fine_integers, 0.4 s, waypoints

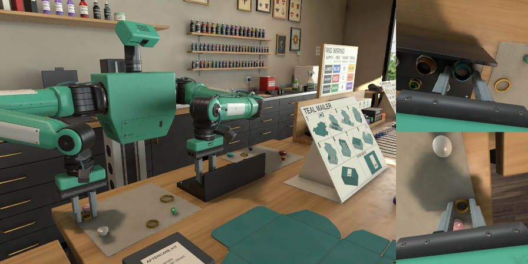R 498 -382 877, -1 0 -100, 2 -100 0, 28. L 591 -43 923, 0 0 -100, 2 -100 0, 41. Base. Camera 1181 -541 1250, -76 61 -24, 63 78 -2
49779,-38172,87733,-31402,-276,148,2784,59081,-4266,92258,31410,256,-34,4064,0,0,0

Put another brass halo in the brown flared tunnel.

50169,-32309,91977,-31401,-287,137,1973,57118,1568,96345,31405,260,101,4764,4,-2,-1
